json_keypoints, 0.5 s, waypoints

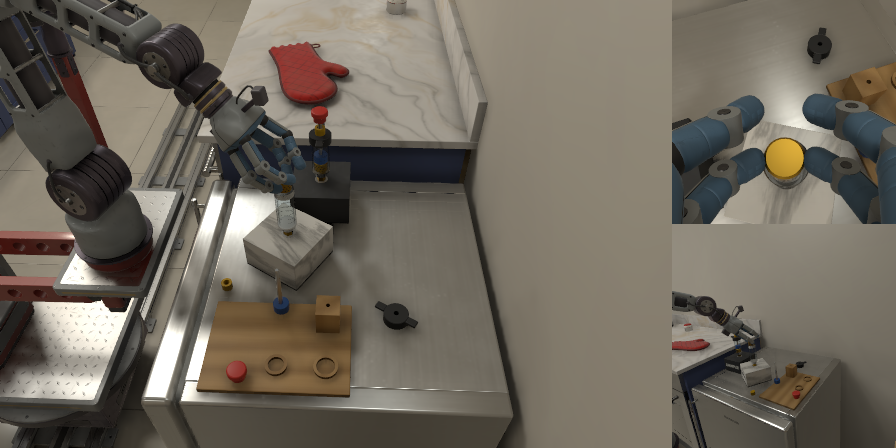R 764 -150 211, 67 -23 -70, -32 -95 1, 22, tips 18 -19 147, 18 19 147, -18 20 147, -18 -20 147. Base. Camera 872 -805 746, -3 71 -70, 100 4 0
{"arm": {"points": [683.1, -122.0, 294.8, 770.6, -129.8, 210.4, 757.1, -169.6, 210.7], "thumb": [18.4, -18.9, 146.9], "index": [18.4, 19.1, 146.8], "middle": [-18.4, 19.6, 146.6], "ring": [-18.4, -19.6, 146.6]}, "base": [0.0, 0.0, 0.000]}

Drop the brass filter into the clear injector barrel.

{"arm": {"points": [683.1, -122.0, 290.8, 770.9, -128.8, 206.4, 756.8, -170.6, 206.7], "thumb": [18.4, -20.9, 146.9], "index": [18.4, 19.4, 146.9], "middle": [-18.4, 13.8, 144.8], "ring": [-18.4, -14.5, 144.6]}, "base": [0.0, 0.2, 0.000]}
